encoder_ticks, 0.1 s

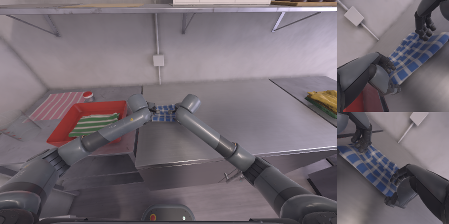R joints 31 27 -41 105 16 -81 45, 595 -65 39, 0 -1 -100, 99 14 -1, 46, tips 17 15 123, 26 78 125, 6 78 124, -15 78 121. L joints 36 43 -48 109 26 -74 53, 598 106 39, 0 1 -100, -99 15 0, 46, tips 17 -16 124, 26 -78 125, 6 -78 125, -15 -78 121. Torso joints 672. Base. Head 0 46. Camera 131 0 558, 70 0 -72, 0 -100 0
2400,2353,1581,3245,2227,1127,2565,46,17,15,123,26,78,125,6,78,124,-15,78,121,2455,2535,1499,3291,2346,1208,2647,46,17,-16,124,26,-78,125,6,-78,125,-15,-78,121,672,0,0,2048,2049,2569

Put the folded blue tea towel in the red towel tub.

2391,2351,1574,3230,2217,1149,2566,46,17,15,123,26,78,125,6,78,124,-15,78,121,2445,2530,1490,3278,2331,1226,2649,46,17,-15,124,26,-78,125,6,-79,125,-15,-78,121,672,0,0,2048,2051,2569
